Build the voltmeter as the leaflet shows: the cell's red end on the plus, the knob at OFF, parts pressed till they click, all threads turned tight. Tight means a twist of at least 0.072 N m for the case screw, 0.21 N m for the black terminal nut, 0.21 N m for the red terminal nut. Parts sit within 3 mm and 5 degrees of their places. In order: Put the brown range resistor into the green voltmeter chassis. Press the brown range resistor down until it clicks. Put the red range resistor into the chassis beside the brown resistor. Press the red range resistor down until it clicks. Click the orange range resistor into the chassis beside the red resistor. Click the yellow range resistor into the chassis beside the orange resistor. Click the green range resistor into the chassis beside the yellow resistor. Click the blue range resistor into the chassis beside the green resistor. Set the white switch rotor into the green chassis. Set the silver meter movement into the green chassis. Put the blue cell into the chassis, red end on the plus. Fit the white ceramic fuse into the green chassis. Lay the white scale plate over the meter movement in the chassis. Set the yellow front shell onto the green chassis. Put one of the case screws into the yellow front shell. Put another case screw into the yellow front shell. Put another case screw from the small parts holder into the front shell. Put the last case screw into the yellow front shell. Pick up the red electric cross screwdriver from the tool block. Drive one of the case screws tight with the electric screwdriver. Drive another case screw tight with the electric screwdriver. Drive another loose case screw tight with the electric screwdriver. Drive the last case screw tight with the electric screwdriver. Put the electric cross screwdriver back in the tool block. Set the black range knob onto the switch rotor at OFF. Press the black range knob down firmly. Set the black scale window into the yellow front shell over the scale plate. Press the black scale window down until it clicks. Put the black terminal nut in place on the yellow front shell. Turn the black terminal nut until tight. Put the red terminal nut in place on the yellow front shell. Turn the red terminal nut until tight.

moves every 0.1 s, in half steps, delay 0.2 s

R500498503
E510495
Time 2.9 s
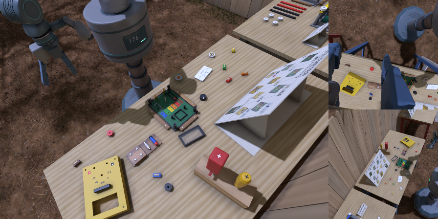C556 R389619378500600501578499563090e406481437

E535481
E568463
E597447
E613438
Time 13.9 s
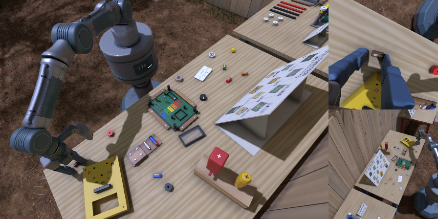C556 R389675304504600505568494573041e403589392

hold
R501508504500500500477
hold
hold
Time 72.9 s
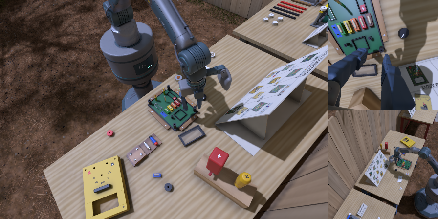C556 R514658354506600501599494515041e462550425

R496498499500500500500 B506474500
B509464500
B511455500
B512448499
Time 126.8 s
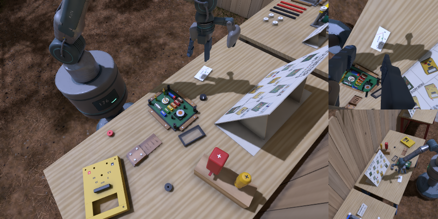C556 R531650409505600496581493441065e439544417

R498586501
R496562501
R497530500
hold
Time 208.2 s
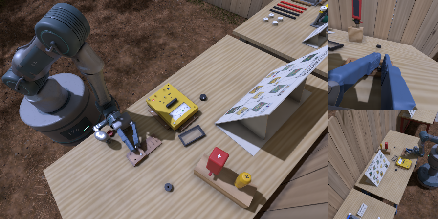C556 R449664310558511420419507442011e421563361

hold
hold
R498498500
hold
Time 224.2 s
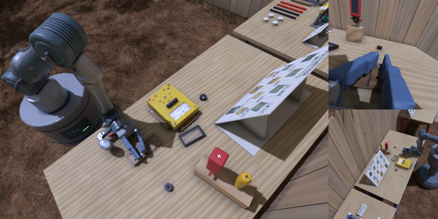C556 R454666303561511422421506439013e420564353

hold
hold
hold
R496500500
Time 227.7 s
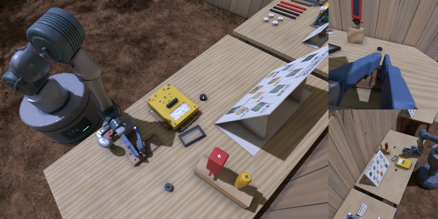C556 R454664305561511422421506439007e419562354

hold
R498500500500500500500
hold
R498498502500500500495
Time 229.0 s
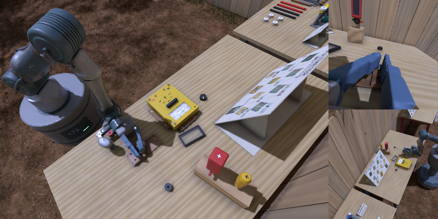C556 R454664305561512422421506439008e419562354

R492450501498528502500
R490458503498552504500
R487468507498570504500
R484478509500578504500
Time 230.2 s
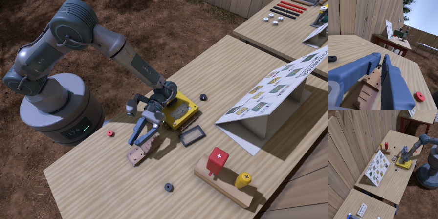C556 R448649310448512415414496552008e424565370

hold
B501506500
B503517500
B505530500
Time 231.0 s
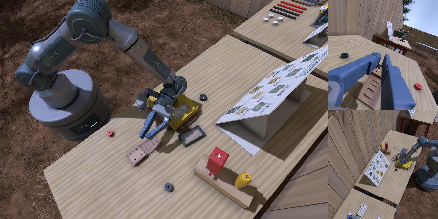C556 R463649319449511415414496551008e440566379

B511562500
B511562501
B510559501
B509553500
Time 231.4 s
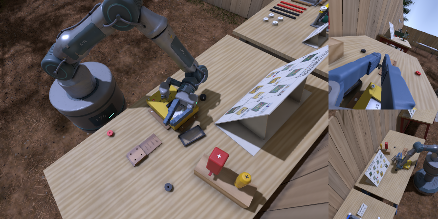C556 R490649334449511415414496551008e463566392

B508545500
B506536500
B504524500
B502512500
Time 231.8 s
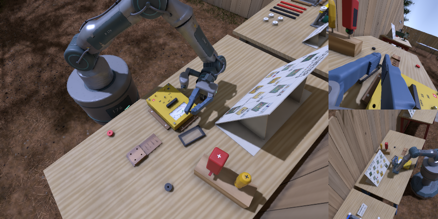C556 R505649342449511415414496551008e481565402

hold
hold
hold
hold
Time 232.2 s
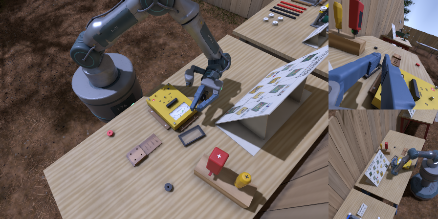C556 R508649343449511415414496551008e484565404

R499506525
R497518549
R499530550
R497536534500502500500
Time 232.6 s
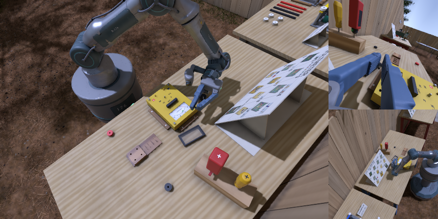C556 R508651348449511415414496551008e485567407

R497524518
R497506505
hold
hold
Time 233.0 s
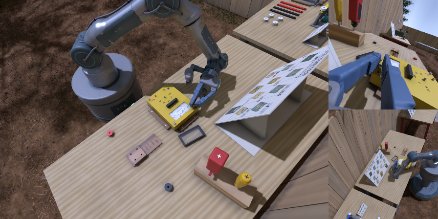C556 R508656353448511415415496552008e487571410

hold
hold
R498498501
R499498502
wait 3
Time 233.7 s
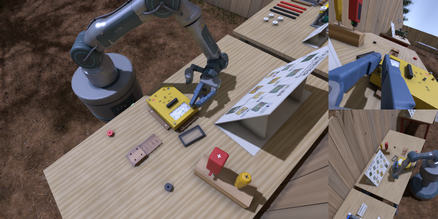C556 R508656353448511415415496552008e487571410

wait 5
R499502502
R499504504
R497504505
R496502501
R498502501
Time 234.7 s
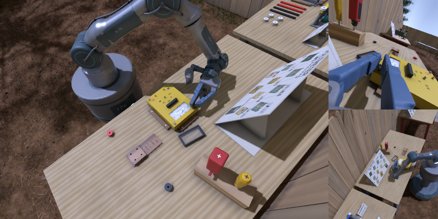C556 R508657354448511415415496552008e488572410

R498504501
R498504501
R498502501
hold
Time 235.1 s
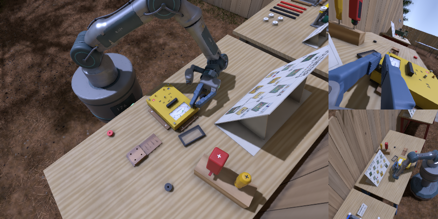C556 R508658354448511415415496552008e488573410

hold
hold
R496498501499500498505
hold
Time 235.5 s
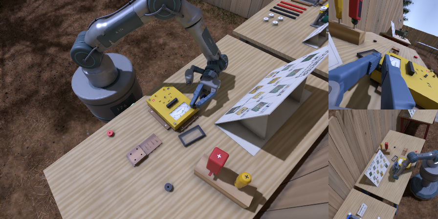C556 R508659354448511415415496552008e488573410

hold
hold
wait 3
R496492501
R496470501
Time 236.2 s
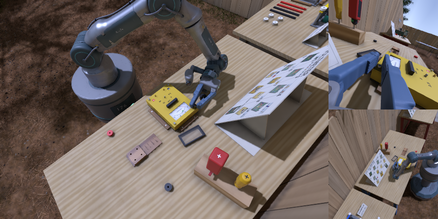C556 R508659354448511415415497552013e488573410

R496444501
R496418499
R497398499
R497384497
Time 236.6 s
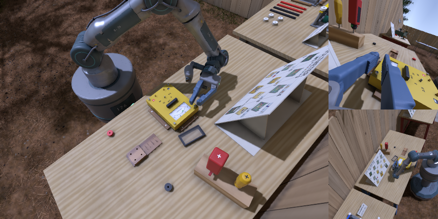C556 R508648354448511415415497552013e484565410

R498382494502500499500
R498382488506502498500
R499386477509502495540
R498402452519502487540
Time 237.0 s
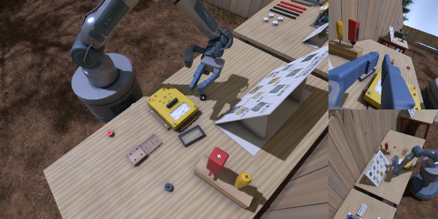C556 R508623353448514416415496552013e472549410

R499424430532504477540
R500462408547506468523
R504494394558506461500
R507508390564506455500
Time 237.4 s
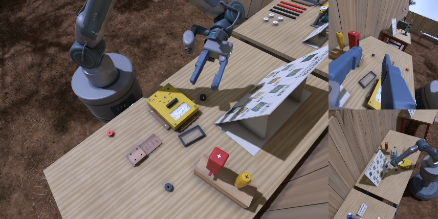C556 R509608335451549428416497555060e458537401

R509510392568506450500
R511508394567506448500
R511504394562506449500
R510504396557504453500
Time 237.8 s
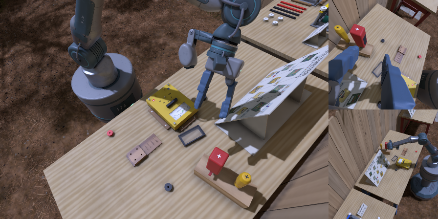C556 R511610314470587461418498558060e448534384

R509506403550502459500
R505514429535502470500
R504522458520502483500
R501516484508502491500
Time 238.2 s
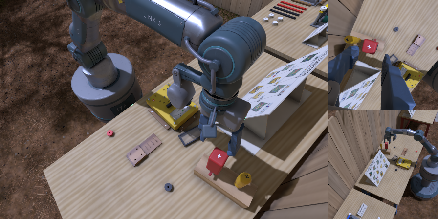C556 R513613293498600498420500560060e447544363

hold
hold
hold
hold
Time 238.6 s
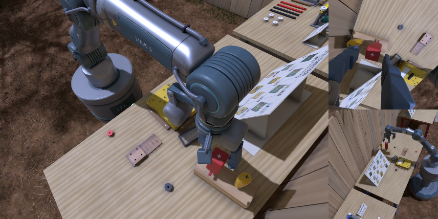C556 R513614292501600500420501560060e447545360

hold
R500498503
R500500503
hold
hold
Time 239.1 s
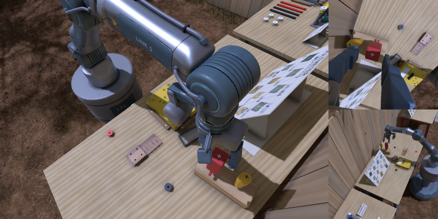C556 R514614292500600500420501560060e447546360

hold
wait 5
R506508501
R513518500501502502500
R510518500
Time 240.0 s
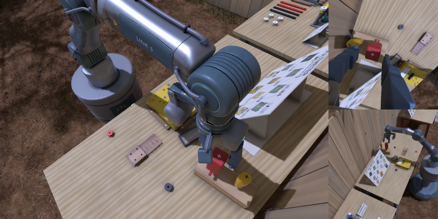C556 R514615292500600500420501560060e447546360

R503514500500500500500
R496516501
R496524501
R498528501
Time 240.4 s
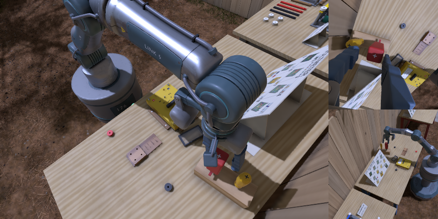C556 R516619292500600500421500561060e449548359

R498528501
R498528501
R498528501
R498528501
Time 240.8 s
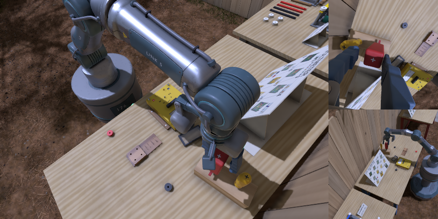C556 R516626291500600500421500561060e449549359

R497528502
R497516502
hold
hold
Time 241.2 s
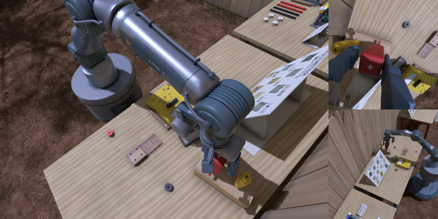C556 R516632292500600500421500561060e450549358

R498496501500500500467
hold
hold
hold
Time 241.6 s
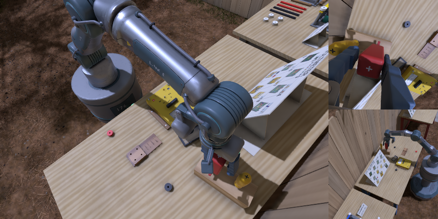C556 R516632292500600500421500561055e450550358

hold
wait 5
R496496501
hold
hold
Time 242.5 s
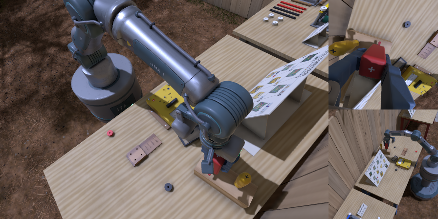C556 R516632291500600500421500561041e450549358

hold
R497482502
R497466502
R497448502
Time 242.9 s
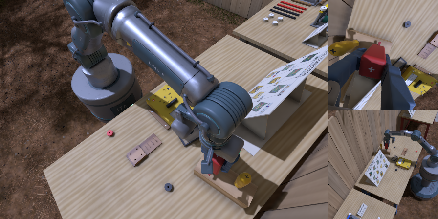C556 R516630291500600500421499561041e449549358

R497438502
R497430502
R497430502
R493442510
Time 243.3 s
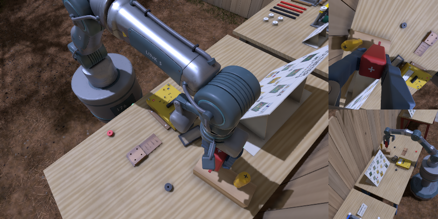C556 R515619292499600500421499561041e449548359

R483458523
R465476552500502500500
R447490581499504498500
R436500600499504498500
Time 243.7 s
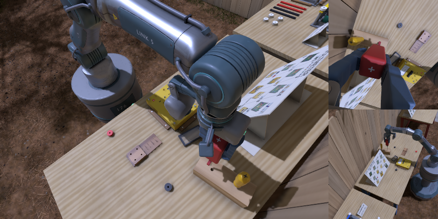C556 R512611297499600500421499561041e444541365

R432504605500504500500
R434506602501504502500
R435506600503504500500
R436506598503504500500
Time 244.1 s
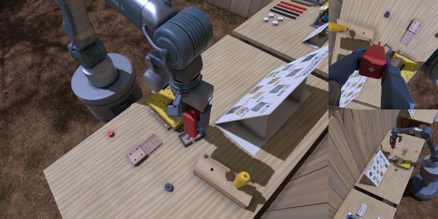C556 R498612319500600499423501564041e429526383

R438508591
R454514569501502502500
R471518543
R487512519
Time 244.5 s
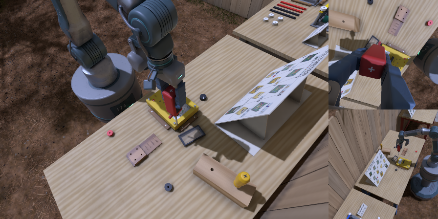C556 R484616339500600500425500566041e416519396

hold
hold
hold
R501498504
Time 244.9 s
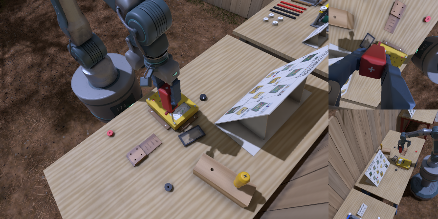C556 R484618341500600500425499566041e415519397

R501502507499500498500
R500506506
R497506503
R498508501
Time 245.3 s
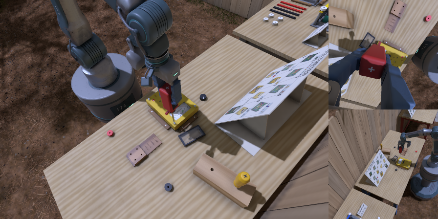C556 R484619342500600500425500566041e415519397

R498508501
R498506501
R498506501
R497510503
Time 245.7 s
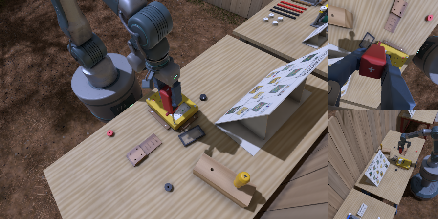C556 R484621341500600499425501566041e416519397

R498512501
R498514501
hold
hold
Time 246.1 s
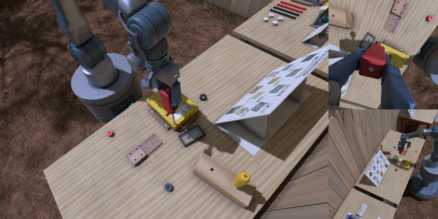C556 R484621341501600499425501566041e416519397

hold
hold
hold
hold
